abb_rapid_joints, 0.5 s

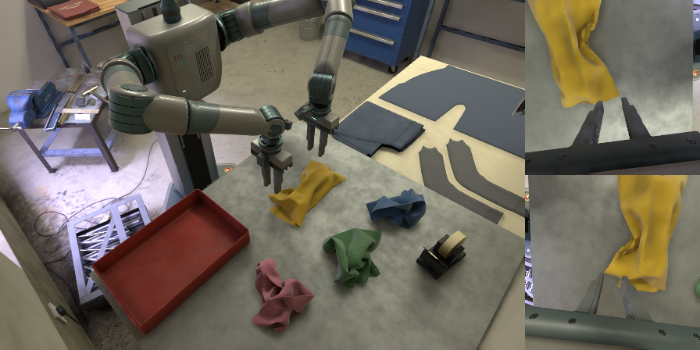R joints 110 22 -119 96 -73 68 -24, 619 -97 70, 0 0 -100, 100 1 0, 36. L joints 113 24 -124 99 -71 64 -25, 613 129 70, 0 0 -100, -100 -1 0, 38. Torso joints 660. Base. Camera 1134 -585 887, -51 45 -73, 70 71 -5
T_ROB_R: MoveAbsJ [109.7,22.1,-118.7,96.3,-73.0,68.1,-24.0], vmax, fine, tool0;
T_ROB_R: g_MoveTo 35.7;
T_ROB_L: MoveAbsJ [113.5,24.3,-124.3,99.3,-70.8,64.3,-25.4], vmax, fine, tool0;
T_ROB_L: g_MoveTo 37.7;
Set_torso [659.6];
Set_base [0.0,0.0,0.0];

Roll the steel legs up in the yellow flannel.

T_ROB_R: MoveAbsJ [106.1,21.5,-120.3,97.0,-77.4,64.7,-21.9], vmax, fine, tool0;
T_ROB_R: g_MoveTo 31.8;
T_ROB_L: MoveAbsJ [109.1,22.6,-125.4,97.5,-74.4,61.2,-23.9], vmax, fine, tool0;
T_ROB_L: g_MoveTo 34.7;
Set_base [0.2,0.0,0.0];
